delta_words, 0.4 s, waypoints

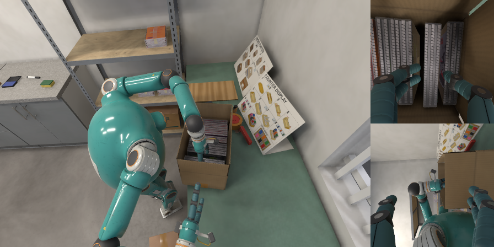R -12 673 219, 28 0 96, 0 100 0, 126, tips 0 -75 146, 12 74 146, -12 74 147. L 22 805 440, 15 98 -9, -20 -6 -98, 41, tips 0 29 145, 12 -29 147, -12 -29 146. Base. Camera 1015, -7 78 63, 100 9 0

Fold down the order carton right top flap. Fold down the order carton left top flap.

R near 1 ccw 1 close 1t500500500i500500500m500500500 L up 40 tipnear 1 ccw 6 tipleft 1 open 48t500529501i500473500m500473500 B500500500
